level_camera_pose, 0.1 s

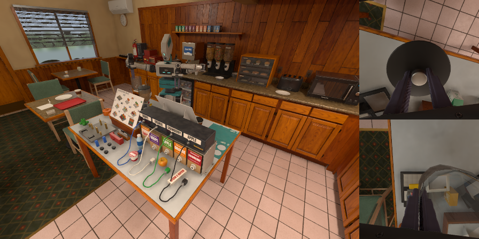R -575 534 1876, 1 100 -6, 69 -5 -72, 4. L -29 622 1791, -5 98 -20, 97 0 -22, 31. Base. Camera 900, 0 52 86, 100 -1 0
R356633719501600494569495428004 L493656698495598480597500478031 B500500500

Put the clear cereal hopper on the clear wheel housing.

R343632717500600492567494426000 L493656698495598480597500478021
